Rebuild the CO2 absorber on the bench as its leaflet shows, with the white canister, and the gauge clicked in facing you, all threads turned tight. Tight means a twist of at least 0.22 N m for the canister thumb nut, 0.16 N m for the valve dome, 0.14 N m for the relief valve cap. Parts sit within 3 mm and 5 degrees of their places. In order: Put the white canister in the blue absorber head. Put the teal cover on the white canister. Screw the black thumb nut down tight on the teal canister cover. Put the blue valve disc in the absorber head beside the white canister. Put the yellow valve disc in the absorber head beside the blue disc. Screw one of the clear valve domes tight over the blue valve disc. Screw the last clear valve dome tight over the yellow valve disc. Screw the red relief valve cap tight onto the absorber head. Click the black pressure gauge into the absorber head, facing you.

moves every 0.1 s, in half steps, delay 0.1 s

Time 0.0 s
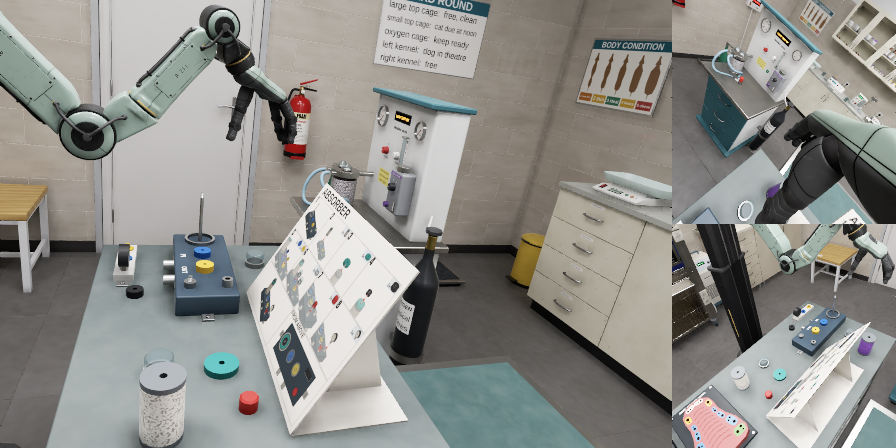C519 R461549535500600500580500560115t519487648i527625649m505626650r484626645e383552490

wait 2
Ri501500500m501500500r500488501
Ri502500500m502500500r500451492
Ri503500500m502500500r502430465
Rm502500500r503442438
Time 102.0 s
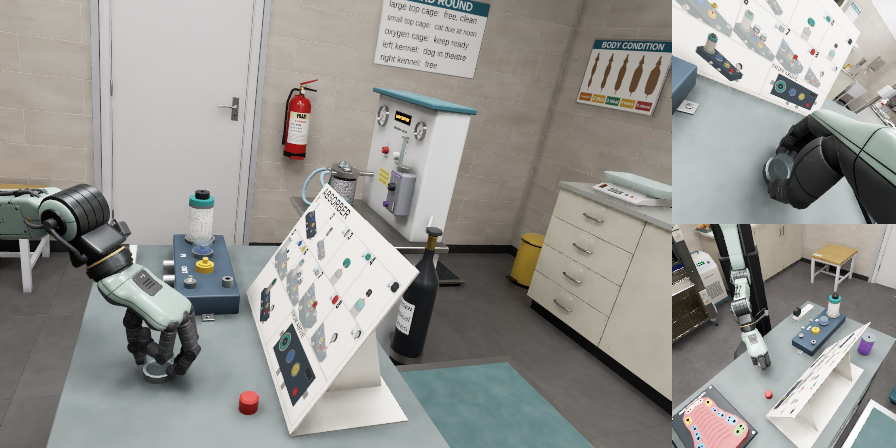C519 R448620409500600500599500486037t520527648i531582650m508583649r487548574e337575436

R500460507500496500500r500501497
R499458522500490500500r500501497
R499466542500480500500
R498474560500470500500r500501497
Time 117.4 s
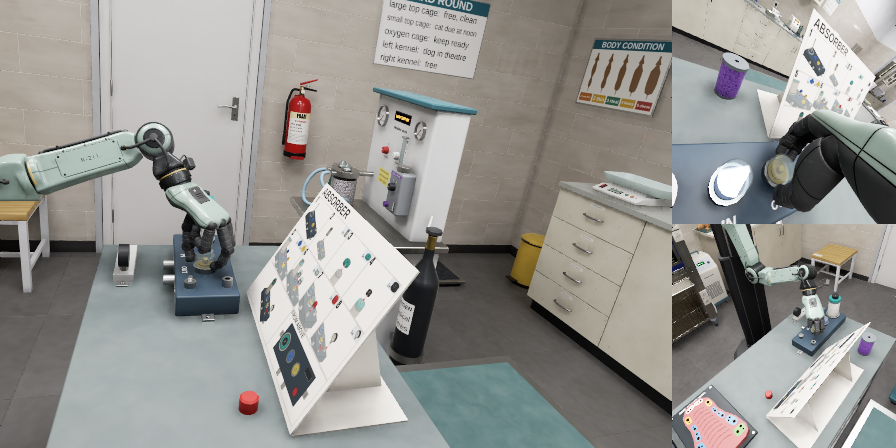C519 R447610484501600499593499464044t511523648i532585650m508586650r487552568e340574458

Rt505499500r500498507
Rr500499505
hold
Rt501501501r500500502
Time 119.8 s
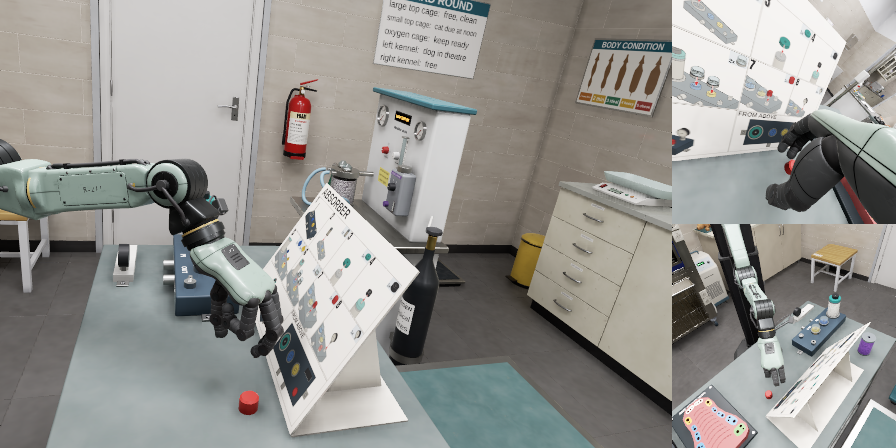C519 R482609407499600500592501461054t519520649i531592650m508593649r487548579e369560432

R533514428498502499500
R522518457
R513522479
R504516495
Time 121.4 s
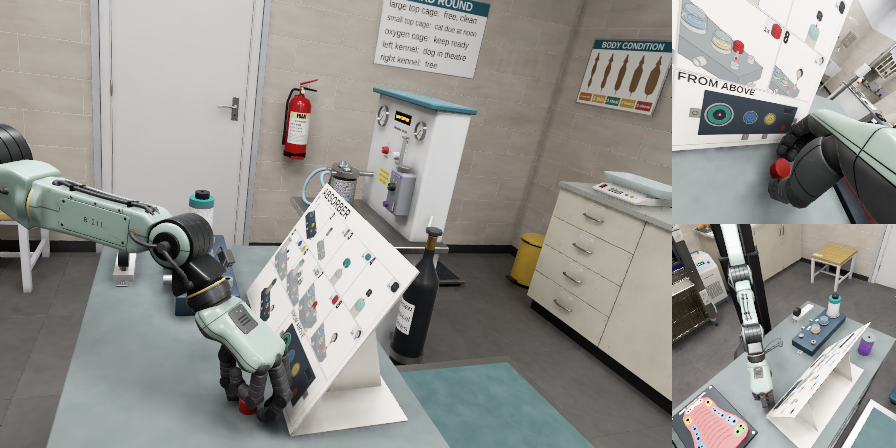C519 R487623396500600500592499461039t520528648i531585650m508586649r487548579e375554427

hold
Rt500501500i500499500m500499500
Rt500504500i500496500m500496500
R500500500
Rt500504500i500496500m500496500
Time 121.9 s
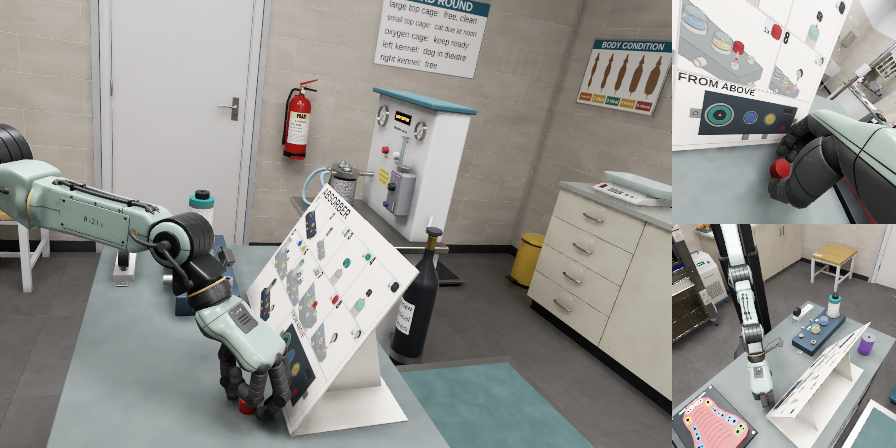C519 R487623396500600500592500461036t520529648i531584650m508584649r487548579e375554427

Rt500503500i500496500m500496500
Rt500503500i500496500m500496500
Rt500503500i500496500m500496500
Rt500503500i500496500m500496500
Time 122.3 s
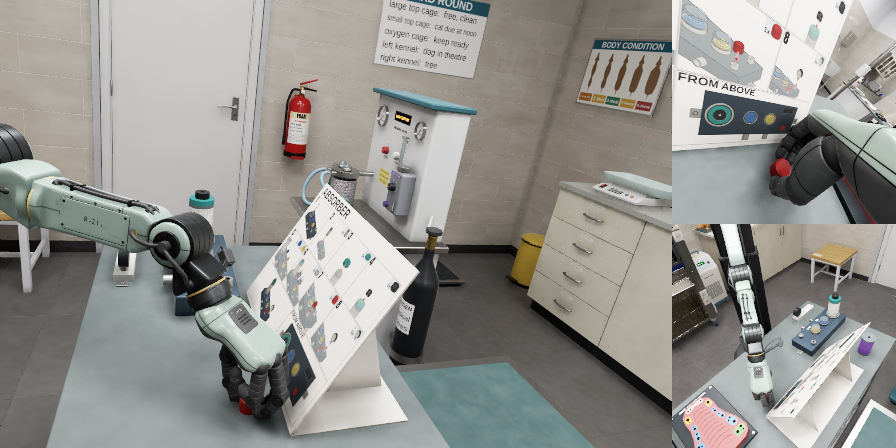C519 R487623396500600500592500461028t520532648i530579650m508579649r487548579e375554427

Rt500503500i500496500m500496500
Rt500499500i500496500m500501500
Ri500498500
Rt500508498i500498499m500497499r500500499
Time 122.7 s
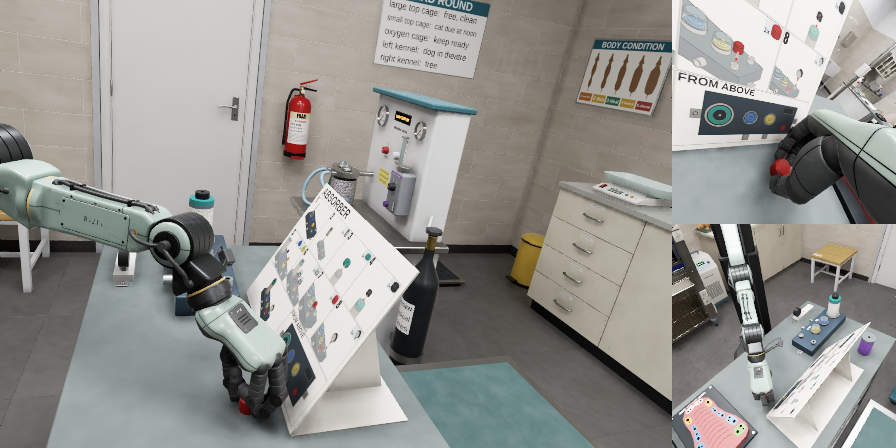C519 R487623396500600500592499461025t520532649i531575650m508578650r487548579e375554427

Rt501516496i499495498m500492498r500500497
Rt501512497i499496498m500494498r500500496
R500498500t501512497i499495498m500494498r500500496
R500488500t501513497i499494499r500500497
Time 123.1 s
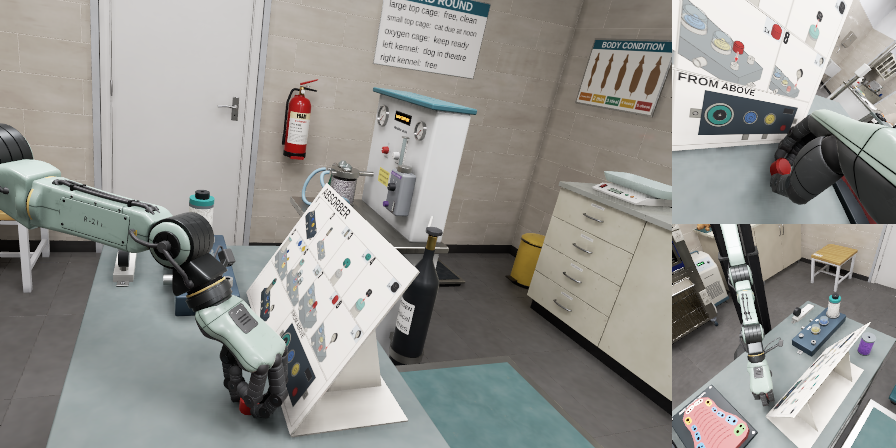C519 R487623396500600500592500461022t520535648i530575649m508576650r487548576e375554427

R499476502i499494499m500493498r500500497
R496474509500494500500t501514496r500501497
R487480521500488500500i499493498m499493497r500501497
R477484538500480500500t501514496m499492497r500501497
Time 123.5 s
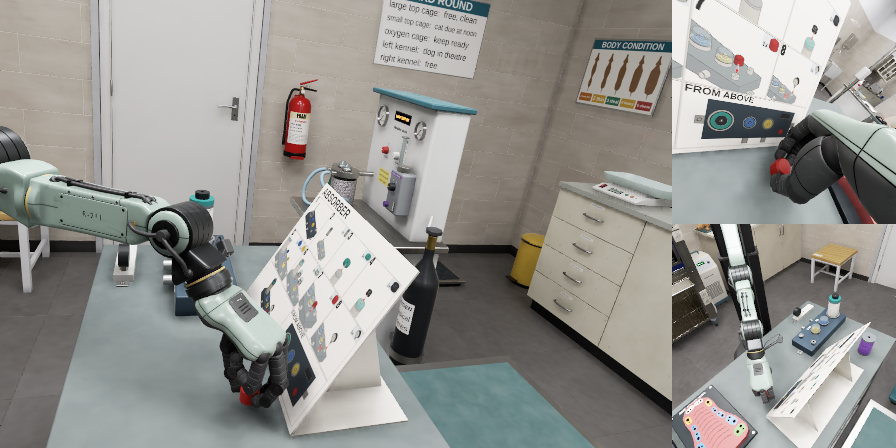C519 R486619398501600499593499463021t520536648i530575650m508576650r487549572e374555427

R465486554500470500500t501515496i499492498r500501497
R458484568502462501500t502517495i499491497m500491496
R451482578502458501500t502518495r500501498
R448480581502454501500r500502499
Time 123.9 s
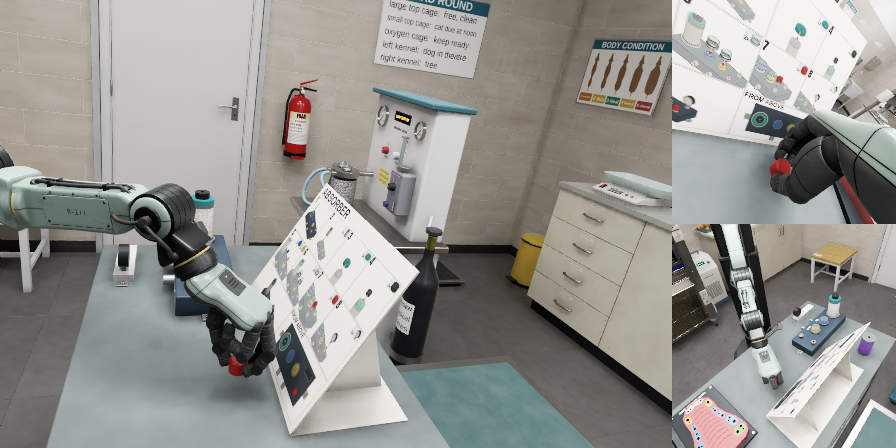C519 R477615413501600499600499491021t520536648i531575650m508576649r487550568e362564432

R448480581502454501500
R450480582502454501500
R449482584502454501500
R449480584502454501500
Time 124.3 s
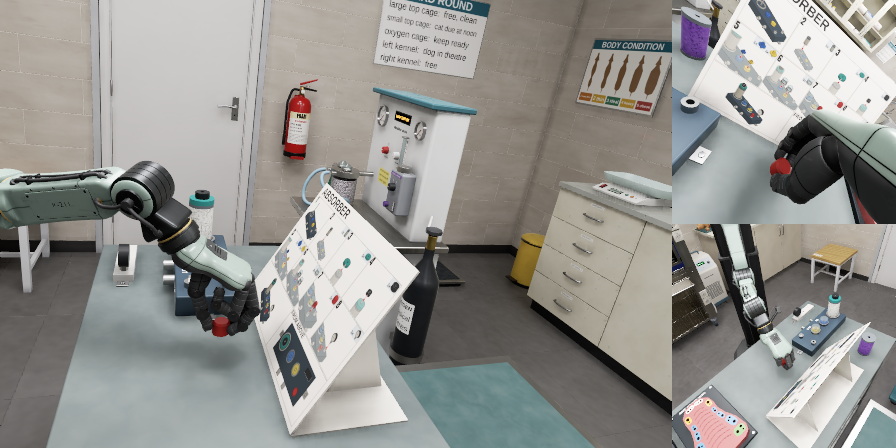C519 R465610431501600499597499525021t520535648i531575650m508576649r487552568e354569436

R449480584502454501500
R448482581503454502500
R450482582503454502500
R452480579500454503500
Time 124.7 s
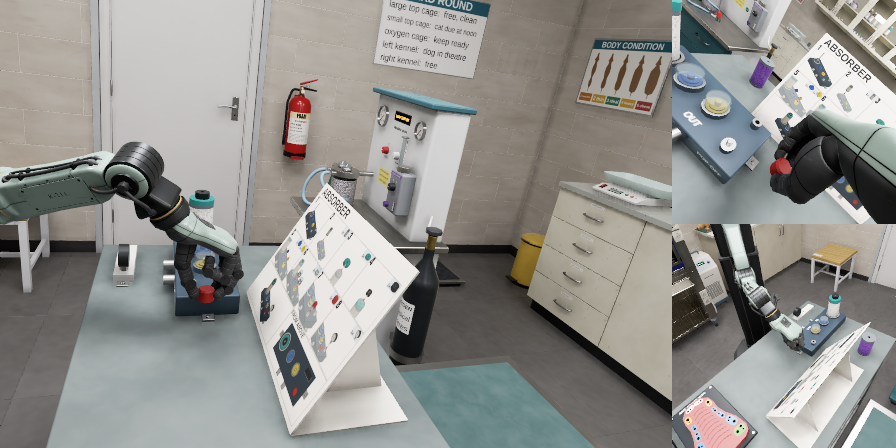C519 R455606447501600500585499553021t520535648i531575650m508576649r487552568e350571438

R456480574500458503500
R462486562502466501500
R471494546502474501500
R483506527502484501500
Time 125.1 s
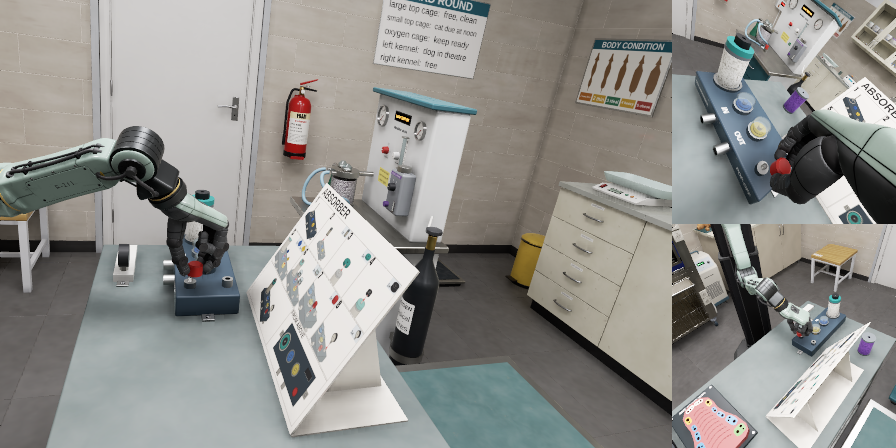C519 R446603462501600499565500576021t520535648i531575650m508576649r487552568e348572442

R492516514503492502500
R496514505
hold
hold
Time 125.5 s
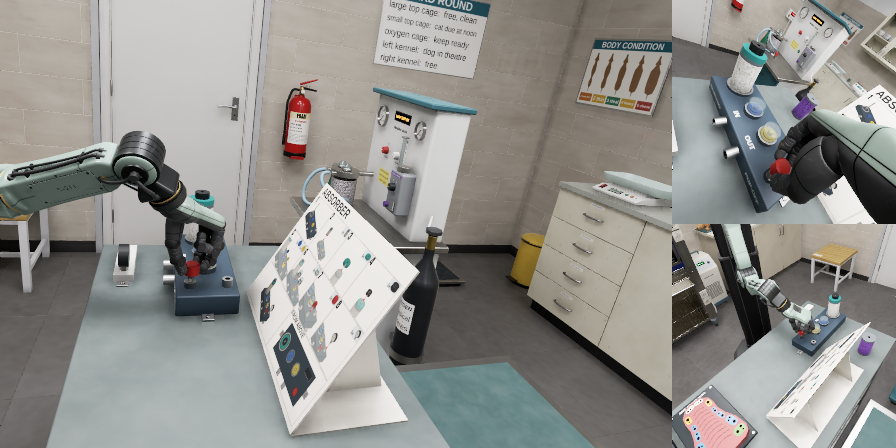C519 R444605464500600501562499579021t520535648i531575650m508576649r487552568e347572442

hold
R498504499498500499500
R497508498497500498500
R498510499497500498500
R501510498
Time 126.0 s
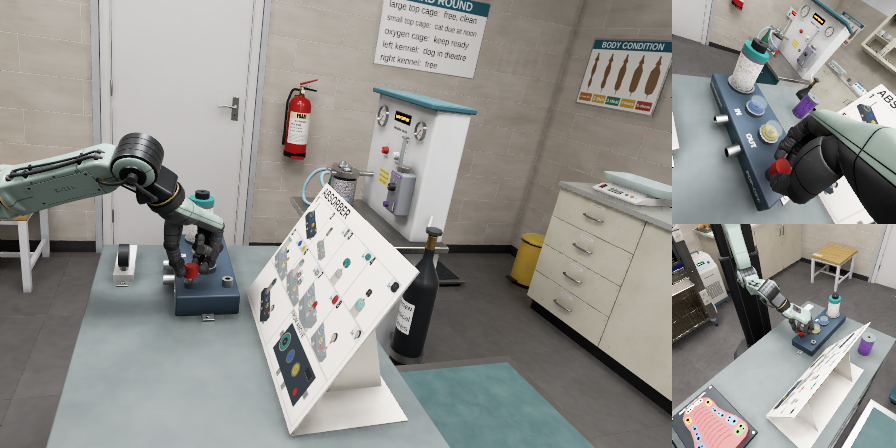C519 R444606464501600499562500579021t520535648i531575650m508576649r487552568e346572442

hold
R500502500
hold
hold
R500504500
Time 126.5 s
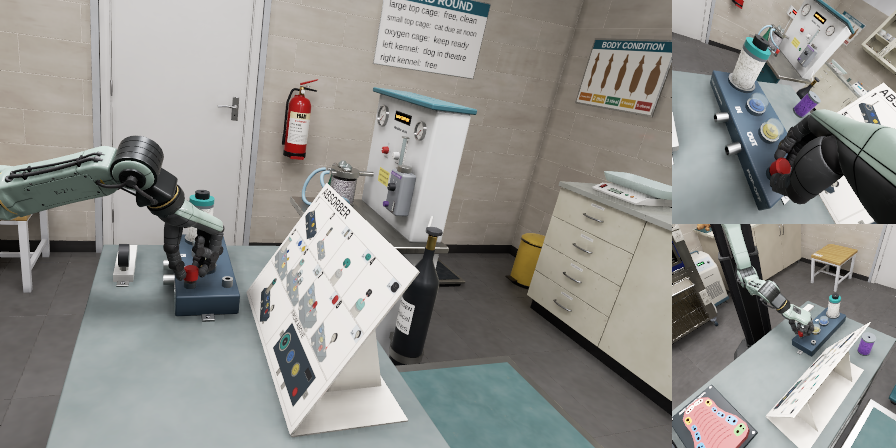C519 R444607464502600499562500579021t520535648i531575649m508575649r487552568e346573442

R500506500500502497500
R500506500500520497500
R500504500500538500500
R502504501500554500500
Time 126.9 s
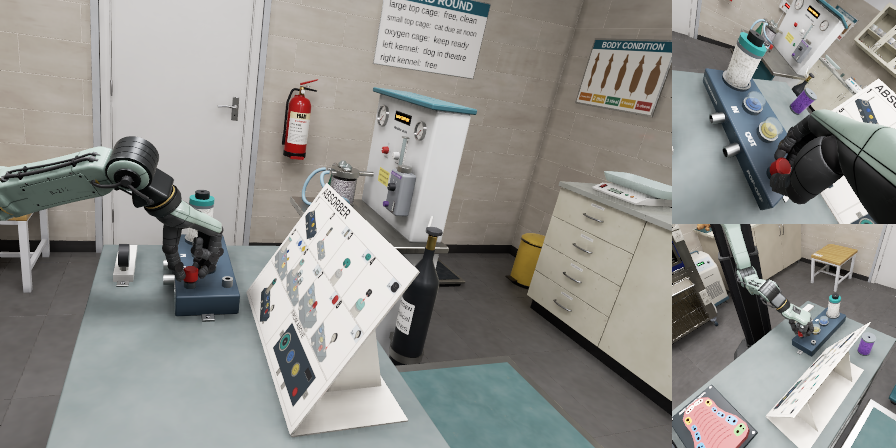C519 R444608464503600499569499572021t520535648i531575649m508575649r487552568e343573443

R502504501500564500500
R500502500500568500500
R502504501498568499500
R502504501498566499500
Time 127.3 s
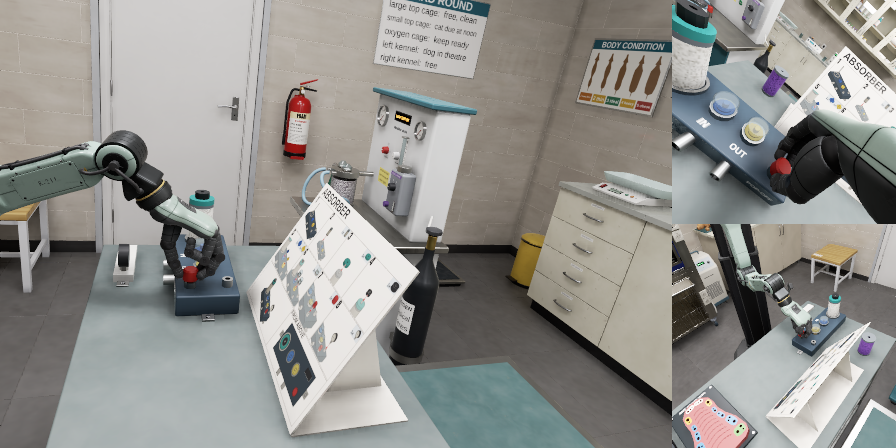C519 R444608464501600498595500532021t520535648i531575649m508575649r487552568e335576445

R501502498500566500500
R503504500500566500500
R503504500497566500500
R500502500497568500500
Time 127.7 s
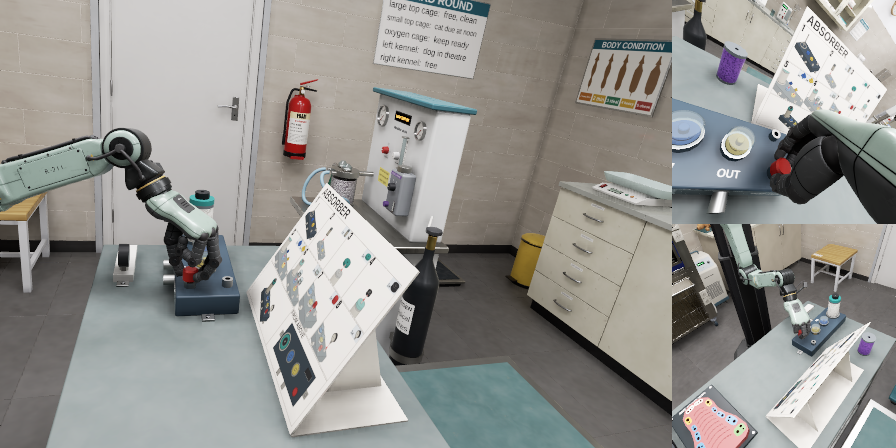C519 R444608464500600497597500477021t520535648i531574649m508575649r487552568e334576450

R501502498500572500500
R501500498500564500500
R501500498497536500500
R501500498497512500500
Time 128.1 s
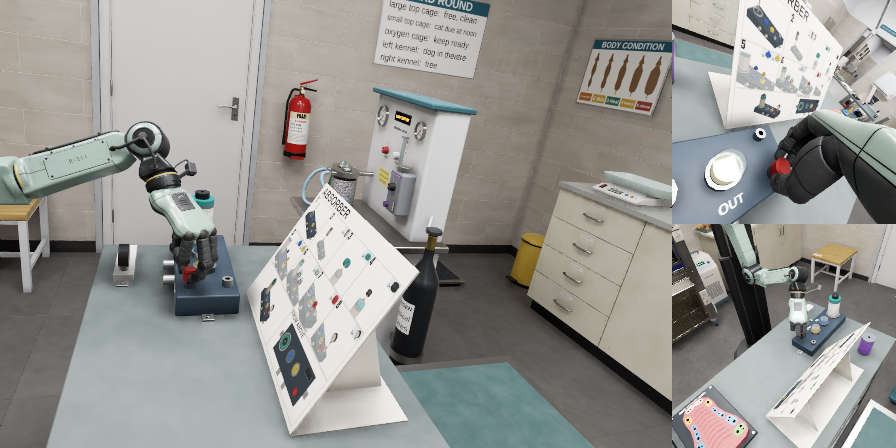C519 R444608464499600498580500440021t520535648i531574649m508575649r487552568e339575453

hold
R501500498
R504500498t501512497i499495499m500494498
R512498497504500498500t500503500i500499500m500499500
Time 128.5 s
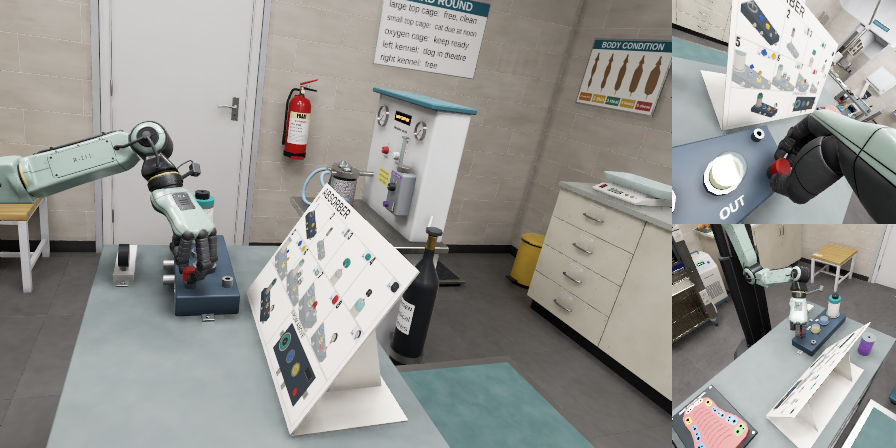C519 R444608464499600497579499438021t520535648i531574649m508575649r487552568e340574454

R521496495507500498500t501500500i500501500m500501500
R528498496t501501499
R534500495i500503500m500502500
R534500495t501507499m500502500
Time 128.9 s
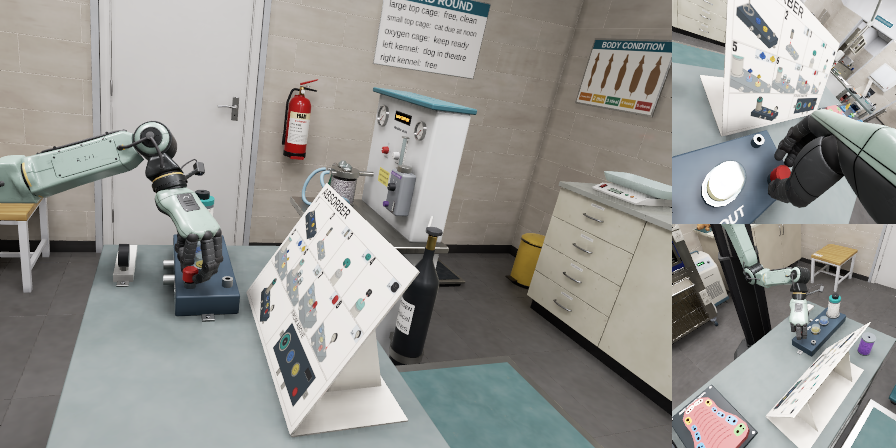C519 R448608464499600500578501438032t519524650i531575649m508576649r487552568e342573454

R530500490t501508498i500504500m500504500
R525500483t499506498i500508500m500508500r500498504
R518500476t497503499i500509501m500508501r500499506
R510500473t495502499m500506501r500499506
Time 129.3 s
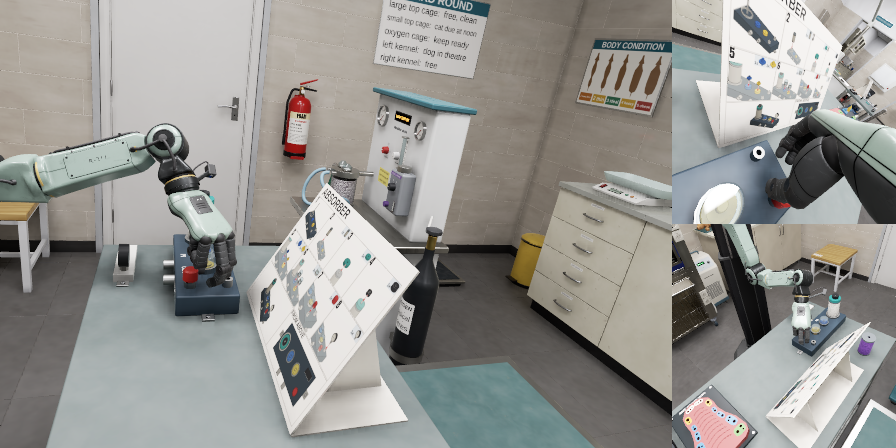C519 R454608462499600500578500438037t524526648i531582649m508582649r487551570e347572455

R502500474t493502499r500499506
R492502474t491500500i500501500r500498505
R486502475t490497500r500499504
R478502479t490494501r500499503
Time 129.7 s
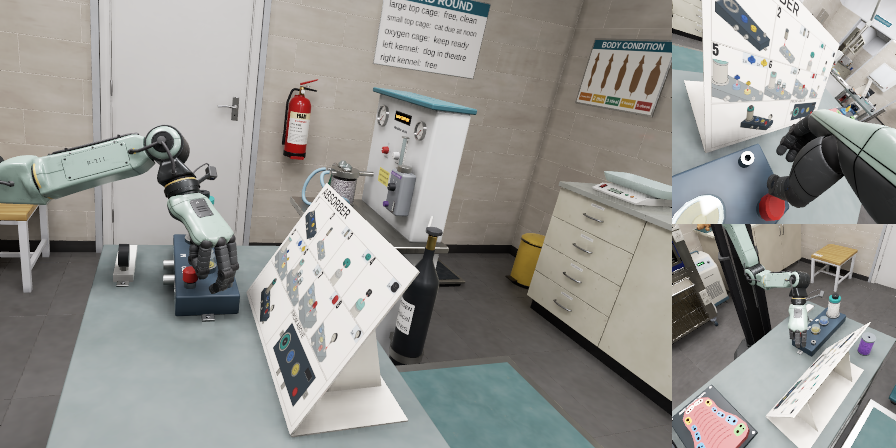C519 R455607457500600500578500437035t523532647i531586650m508586650r487549578e347572453

R474504488t492492501
R472504497t495490501
R474502506t499490501
R478502514t501490501
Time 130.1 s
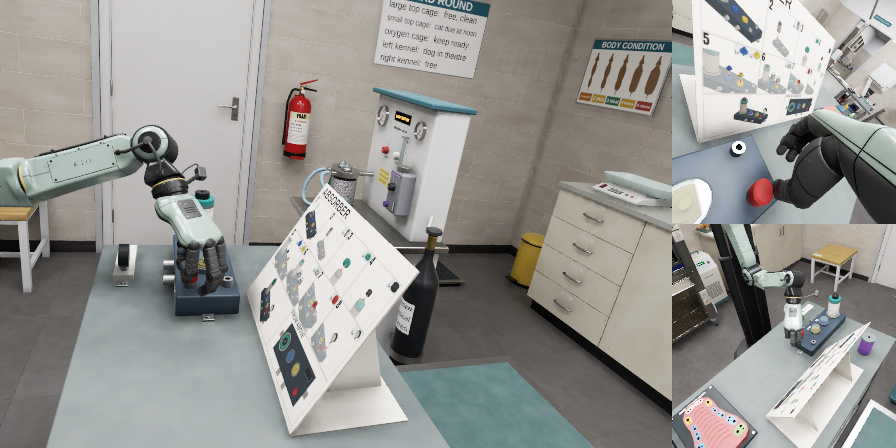C519 R450608454500600500578500438039t513528648i531586650m508586650r487548580e343573452

R484500518t503494501
R489502522t505496501
R496502522t506499501
R503500522t506501500
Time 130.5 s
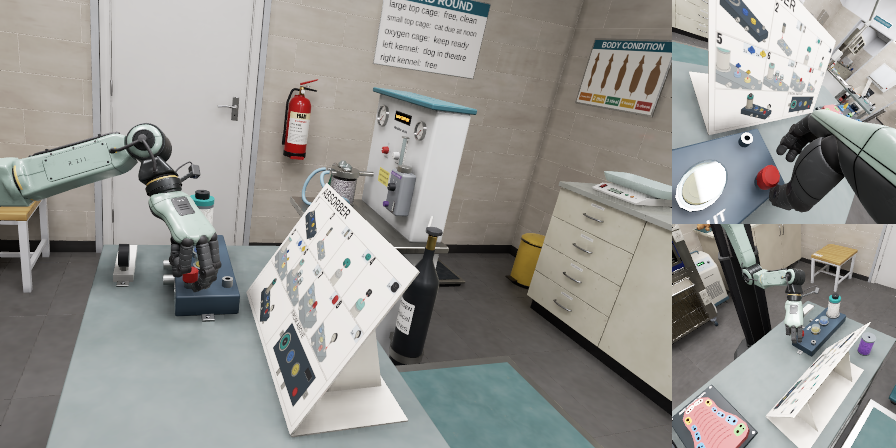C519 R446608458500600500579500438048t515520649i531586650m508586650r487548580e340574452

R511500523t505503500
R517500517t505504500
R522500511t504505500
R525498503t503507500
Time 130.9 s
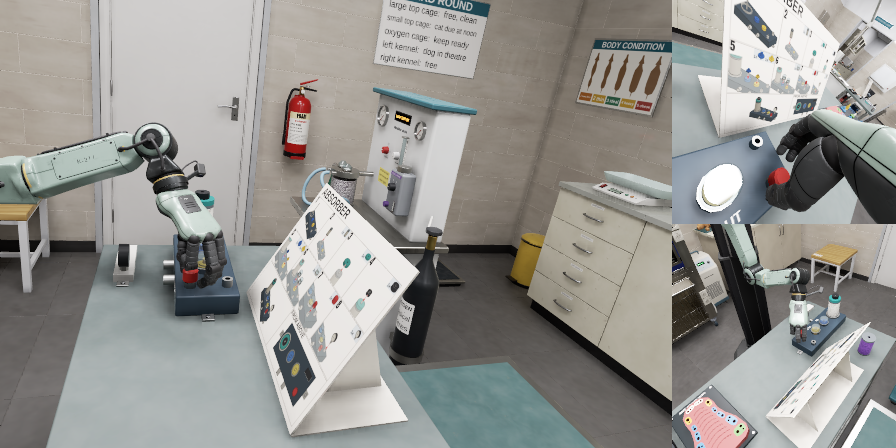C519 R448608463500600500579500438049t519519649i531586650m508586650r487548580e342573454

R525500496t502508499
R522500487t500509499
R519500481
R510500475t497508499
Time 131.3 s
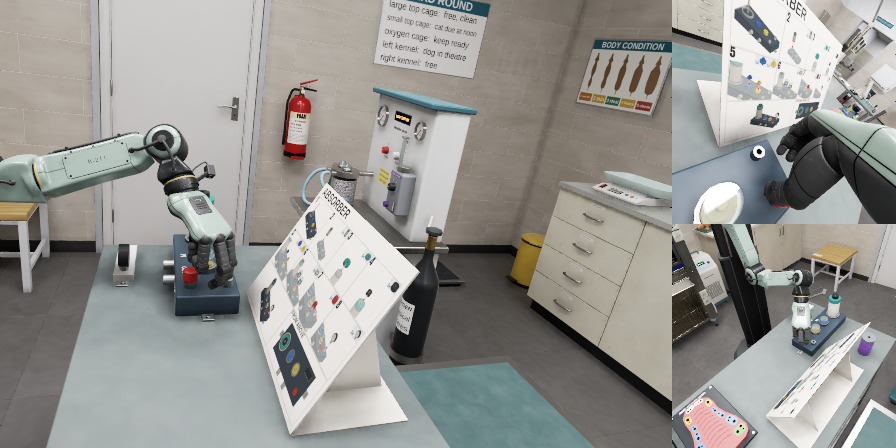C519 R454608462500600500579500438045t524523649i531586650m508586650r487548580e346572455

R504500474t495506499
R496500472t493504499
R487502473t492500500
R481502479t492497500
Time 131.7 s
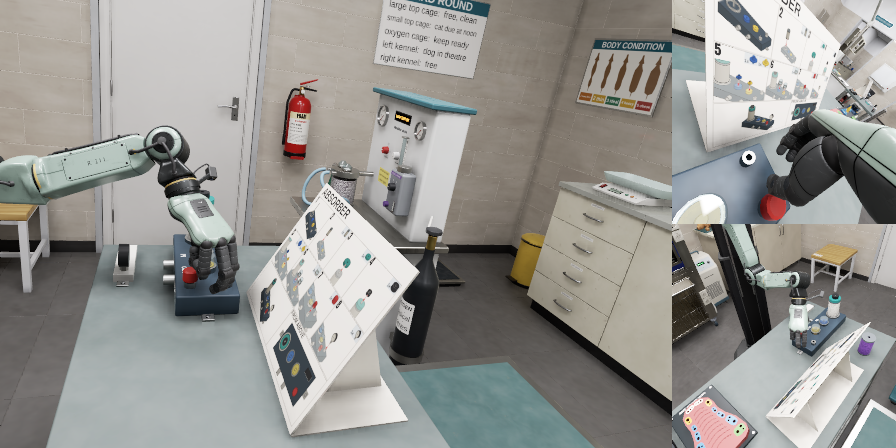C519 R455608457500600500578500438035t524532648i531586650m508586650r487548580e347572453

R476502485t492494501
R473504493t494491501
R472504502t496489501
R473504510t499488501
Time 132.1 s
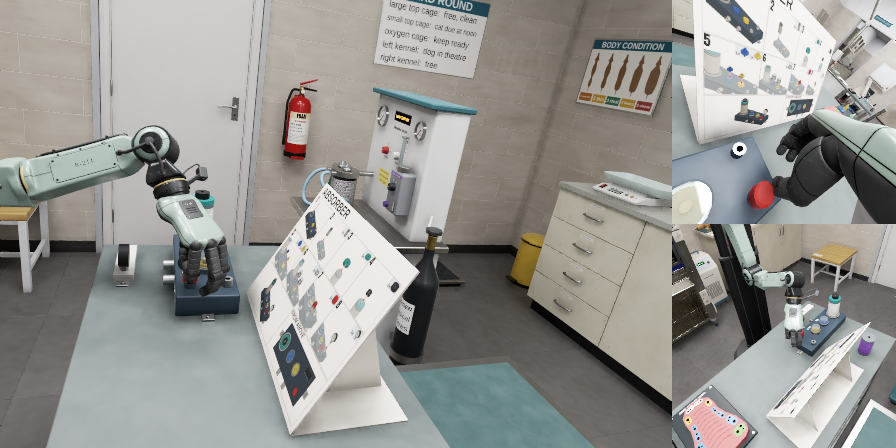C519 R450608455500600500578500438035t515533647i531586650m508586650r487548580e344573452

R480502517t502488502
R486502522t504491501
R492502524t506494501
R501502526t507497501
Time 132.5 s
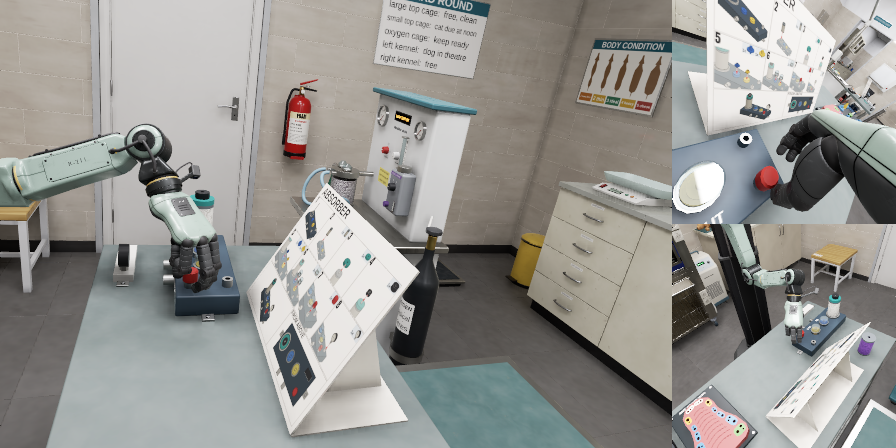C519 R446608459500600500579500438048t515520649i531586650m508586650r487548580e340574452

R503500522t506500501
R496500519t505503500
R488500513t502505500
R489500505t499505499
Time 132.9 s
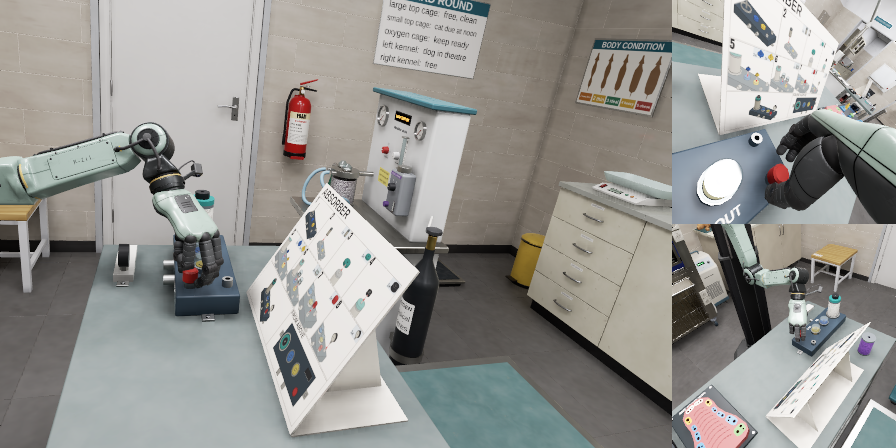C519 R446608463500600500579500438046t521521649i531586650m508586650r487548580e340574454

Rt498504500
hold
hold
R508500496t500499500i500503500m500503500
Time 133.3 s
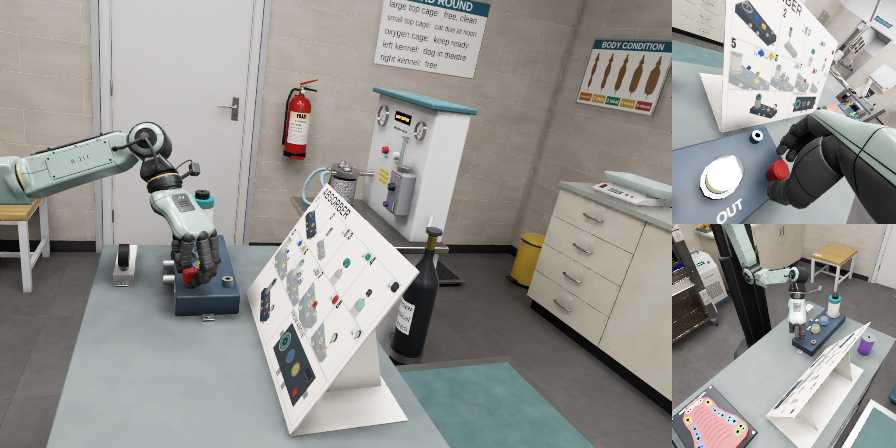C519 R445608463500600500579500438043t519525649i531586650m508586650r487548580e340574454

R513500492t500498500
R514500495
R513500502t500500499
R518500503t501503499
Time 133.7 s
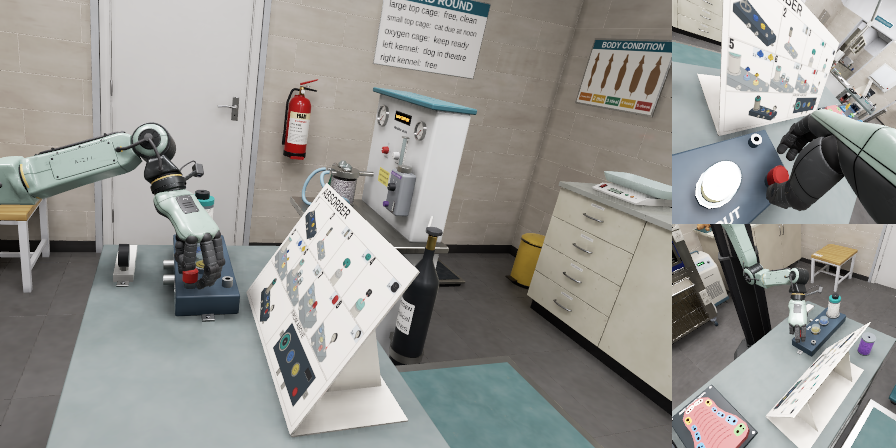C519 R447608462499600500579500438051t518520649i531589650m508589650r487548580e341574454

R523500502
R526500499t502506499
R526500494t502509499
R524500488t501510499
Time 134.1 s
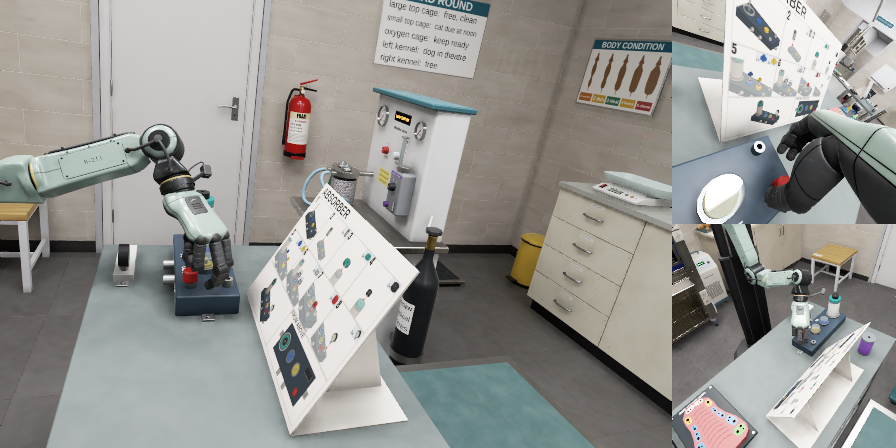C519 R452608463499600500579501438053t521517649i531589650m508589650r487548580e346572455

R520500480t499511499
R510500475t497510499
R503500472t495508499
R496500472t493504500
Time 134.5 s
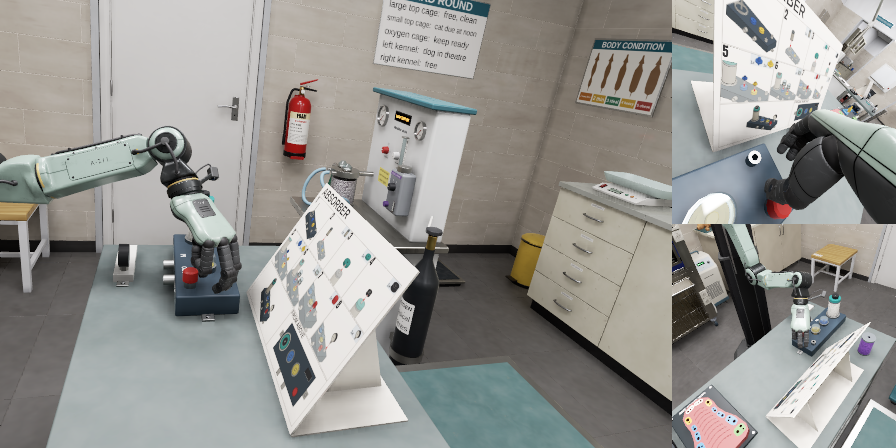C519 R456608459500600500578500438042t525529648i531589650m508589650r487548580e348571454

R488500476t492500500
R481502481t493496501
R477504488t495494501
R475502494t497491501
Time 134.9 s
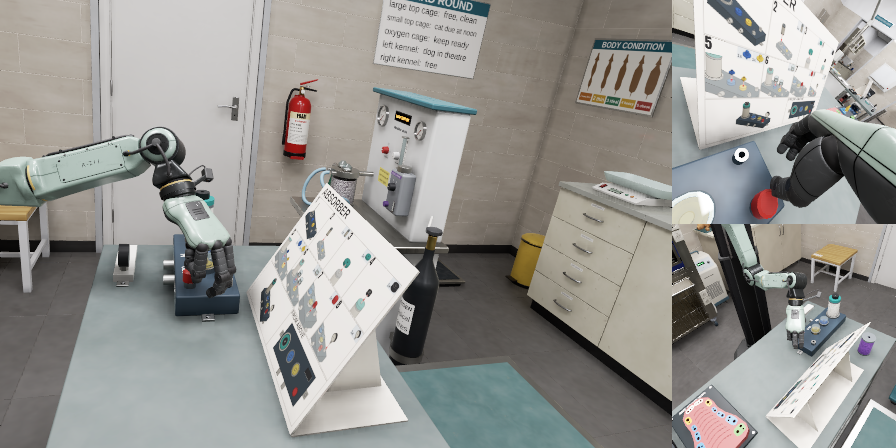C519 R453608455500600500578500438038t518532648i531589650m508589650r487548580e346572452

R474502501t498490501
R476502510t500488501
R480502517t502488501
R487502525t504490501
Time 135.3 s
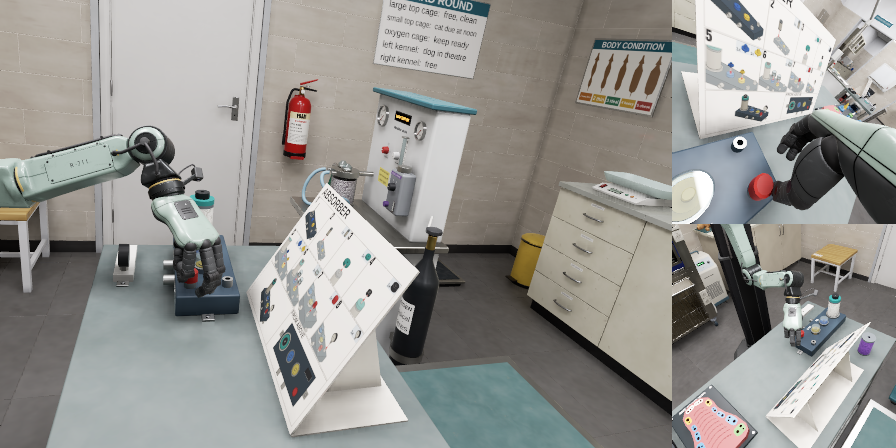C519 R448608455500600500579500438047t514524648i531589650m508589650r487548580e341574452

R494502528t505493501
R503500527t507496501
R510500524t507500501
R516500519t506503500
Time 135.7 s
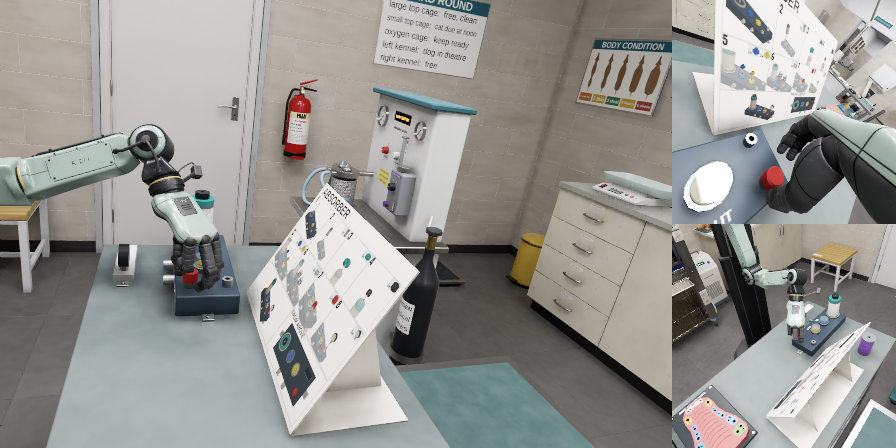C519 R447608460500600500579500438055t518515649i531589650m508589650r487548580e341574453

R521500513t504505500
R524500505t502506500
R524500498t500507500
R520500490t499507499
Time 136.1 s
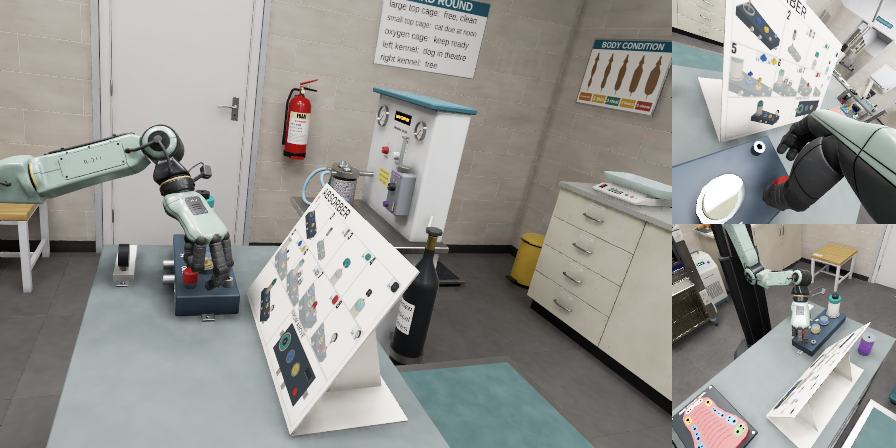C519 R452609463499600500579500438053t523517649i531589650m508589650r487548580e345572455

R517500483t498508499
R512500477t497508499
R506500475t495507499
R497500473t493504499
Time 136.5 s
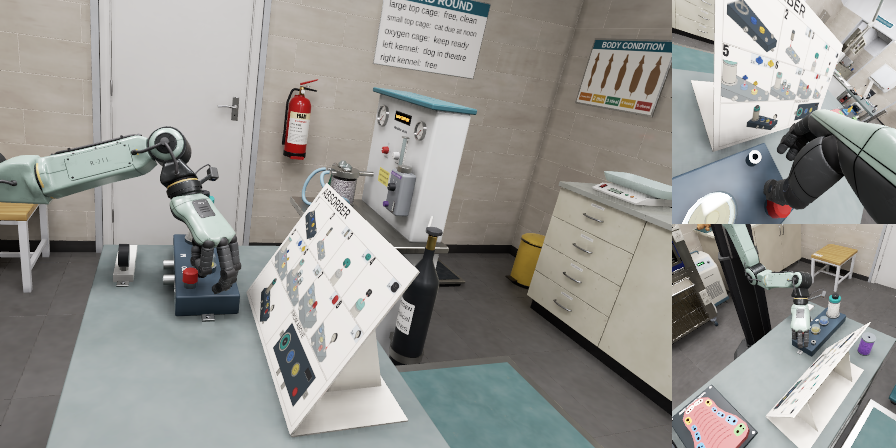C519 R455608460500600500578500438046t525524649i531589650m508589650r487548580e348571454

R489500475t492502499
R481502479t492498500
R476504485t493495500
R473504493t494492501
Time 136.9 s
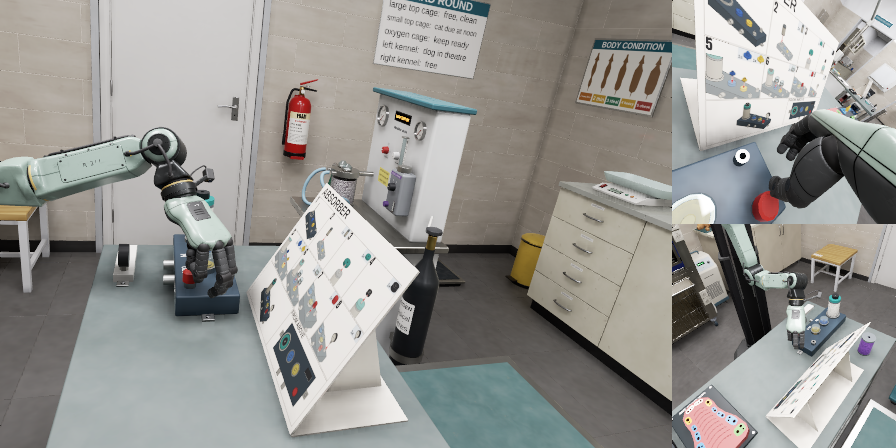C519 R454608455500600500578500438039t520531647i531589650m508589650r487548580e346572452

R473502500t496490501
R474504508t499489501
R477504515t501489501
R484502523t504490501
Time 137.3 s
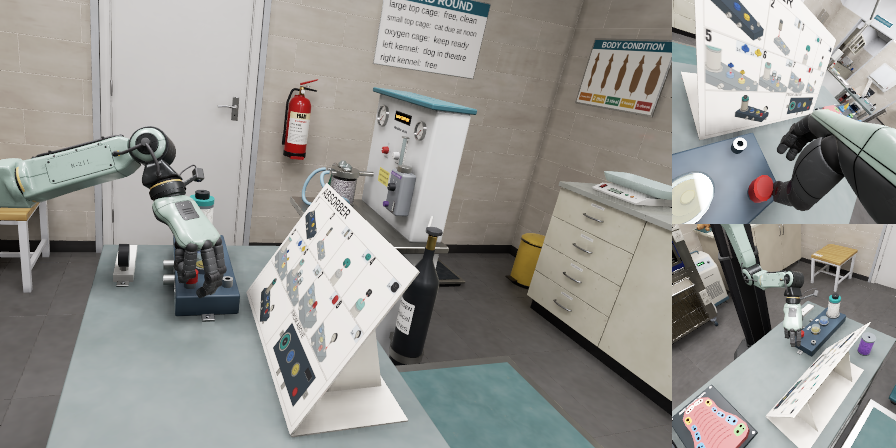C519 R448608455500600500579500438046t513524648i531589650m508589650r487548580e341574452

R491502526t505492501
R498500526t507495501
R504500525t508499501
R494500525t507502501
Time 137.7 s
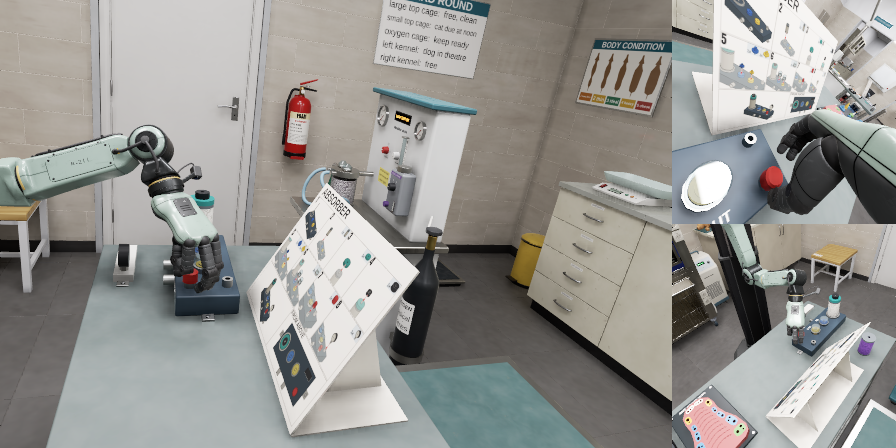C519 R447609461500600500579500438055t518515649i531589650m508589650r487548580e341574453

R479500522t505504501
R482500511t500505500
R492500504t498504499
Rt498503499
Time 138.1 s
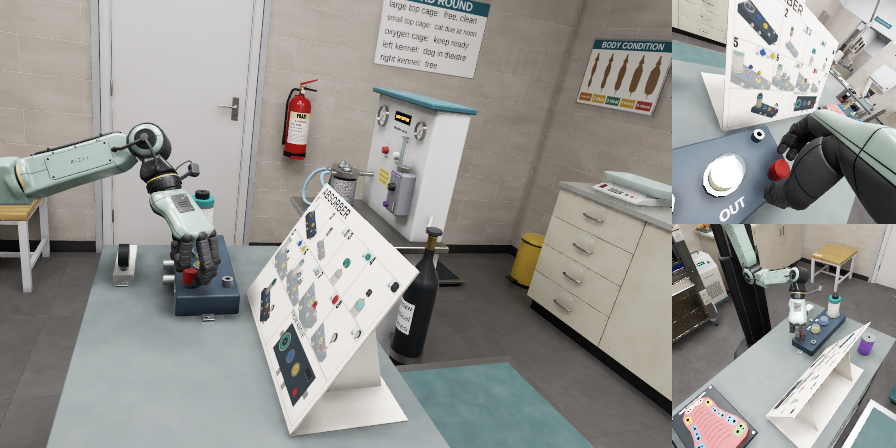C519 R444608464500600500579500438049t521521649i531589650m508589650r487548580e339574454

hold
Rt499501500
hold
R500500500500484500500t499503500i500496500m500496500
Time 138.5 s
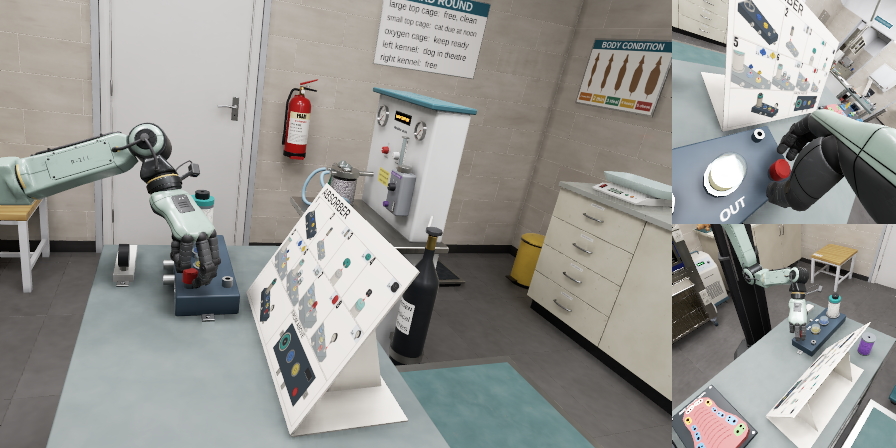C519 R445609464500600500579500438048t520523649i531589650m508589650r487548580e339574454

R500500500500456500500t500506500i500492500m500493500
R498498499500436500500t500509500i500490500m500490500
R498498499500432500500t500511500i500489500m500490500
R500500500501432498500t500511500i500494500m500489500
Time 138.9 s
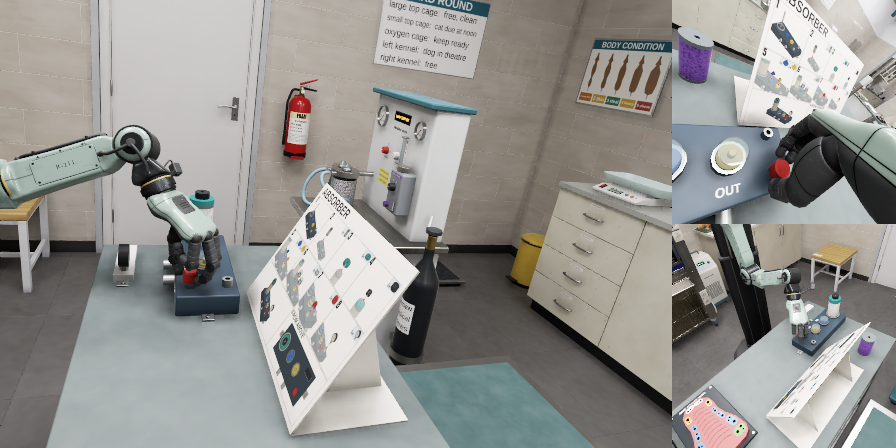C519 R444609464499600499595501469031t520530649i531580650m508581650r487548580e335576451

R500500500501434498500t500506500i500494500m500495500
R500500500503434500500t500502499i499497499m500499499
R500502500502434501500t501521493i498488496m500491495r500501498
R500500500500436500500t503538484i497481492m499482491r500500496
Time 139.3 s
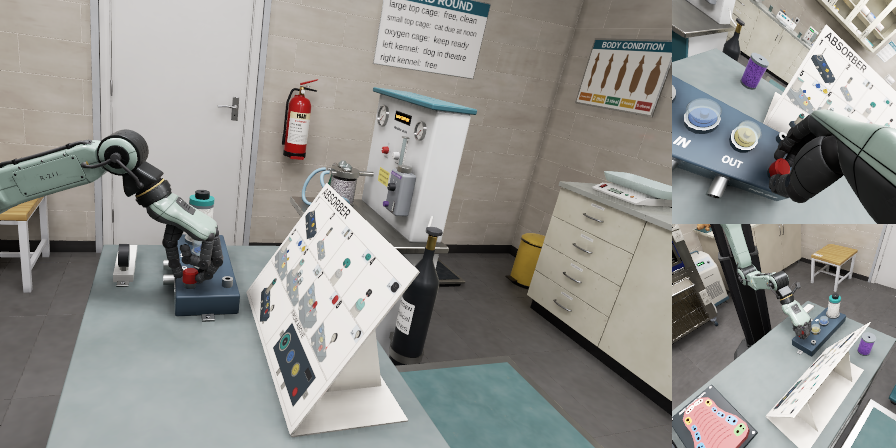C519 R444609464499600499597501525022t521534649i531575650m508575650r487548579e334576446

R500500500501436498500t505546478i496476490m499478489
R502498501503442500500r500500496
R503498500502468501500t504546478i496476490m498477489r500500497
Rr500500497
